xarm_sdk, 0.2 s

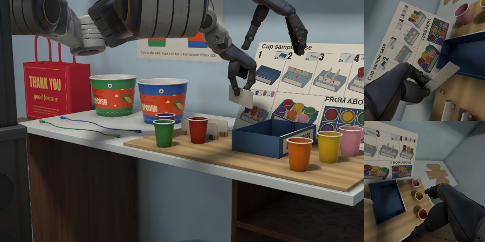R 548 -24 270, -1 11 -99, 75 -65 -8, 96, tips 15 -12 123, 21 106 124, 4 106 125, -13 107 122, -28 104 102. L 674 182 138, 15 21 -97, -87 49 -3, 0, tips 15 -39 124, 24 -53 125, 6 -53 125, -10 -43 56, -22 -42 50. Base. Camera -352 -739 319, 65 74 -19, 75 -66 -1
right.set_servo_cartesian([548.3, -23.7, 270.0, -175.4, -4.4, 48.6])
right.set_gripper_position(850)
right.move_thumb(14.9, -12.0, 123.1)
right.move_index(21.1, 105.6, 124.2)
right.move_middle(3.9, 106.3, 125.3)
right.move_ring(-12.5, 106.7, 121.6)
right.move_little(-28.1, 104.3, 102.2)
left.set_servo_cartesian([673.7, 182.2, 138.3, -178.5, 14.8, -119.2])
left.set_gripper_position(0)
left.move_thumb(15.3, -39.0, 124.4)
left.move_index(23.9, -52.9, 125.5)
left.move_middle(6.4, -52.9, 125.5)
left.move_ring(-9.7, -43.0, 55.7)
left.move_little(-21.9, -41.8, 50.4)
base.move(0.0, 0.0, 0.0)

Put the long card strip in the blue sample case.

right.set_servo_cartesian([548.3, -23.6, 269.9, -175.5, -4.4, 48.6])
left.set_servo_cartesian([670.5, 156.4, 140.0, -178.0, 14.7, -128.4])
left.move_thumb(16.2, -48.7, 121.4)
left.move_index(22.7, -48.1, 123.7)
left.move_middle(5.7, -49.0, 123.3)
left.move_ring(-9.9, -42.4, 56.0)
left.move_little(-21.2, -41.0, 50.9)
